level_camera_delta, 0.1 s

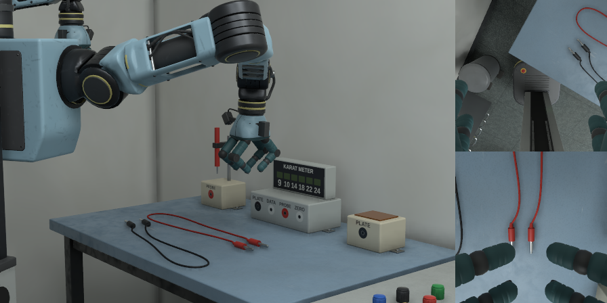R 43 280 1614, -5 100 6, 77 0 64, 23, tips 19 -19 109, 19 19 109, -19 19 109, -19 -19 109. L -376 86 1834, 0 100 0, 93 0 -36, 112, tips 19 66 131, 19 -66 131, -19 -66 131, -19 66 131. Base. Camera 435, 0 14 99, 100 0 0

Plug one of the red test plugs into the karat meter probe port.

R499506500500500500501t500500500i500500500m500500500r500500500 L500500500 B500500500
